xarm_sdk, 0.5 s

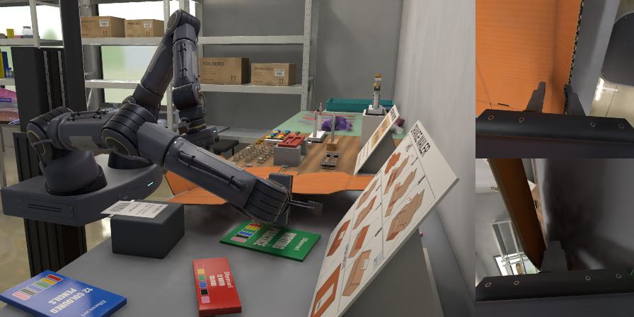R 663 -117 867, 1 96 -29, 0 -29 -96, 0. L 395 28 876, 29 -1 -96, -96 2 -29, 30. Base. Camera 837 -1050 1195, -30 92 -24, 95 31 1
right.set_servo_cartesian([662.7, -116.9, 866.7, -107.1, 0.1, -0.5])
right.set_gripper_position(0)
left.set_servo_cartesian([394.5, 28.1, 875.5, -163.0, -0.1, -91.3])
left.set_gripper_position(235)
base.move(0.0, 0.0, 0.0)

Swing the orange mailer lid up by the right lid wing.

right.set_servo_cartesian([662.6, -116.9, 866.9, -107.2, 0.0, -0.5])
left.set_servo_cartesian([376.3, 27.7, 944.2, -163.4, -1.7, -87.2])
